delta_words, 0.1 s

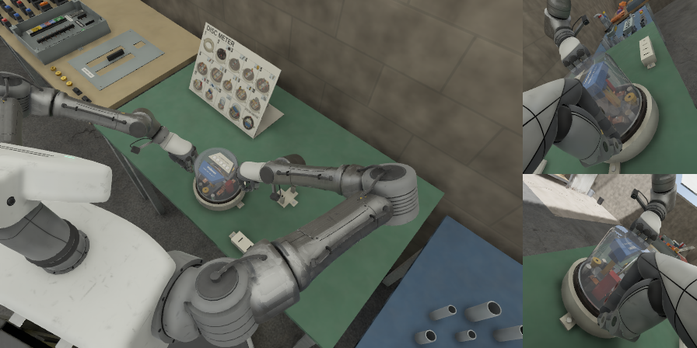R -54 962 557, -18 98 7, -91 -19 36, 0, tips 17 40 134, 20 52 135, 8 45 70, -11 45 65. L -249 961 632, 18 98 -6, -92 19 34, 0, tips 17 -40 134, 20 -53 135, 7 -44 69, -11 -45 65. Base. Camera 1044, 0 84 54, 100 -1 0

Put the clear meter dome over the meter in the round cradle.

R right 7 down 1 near 1 tipright 1t501503499i500503500m500503504r500500501 L left 6 down 1 away 2 tipleft 1 open 1t501497499i500497500m499497505r500501501 B500500500
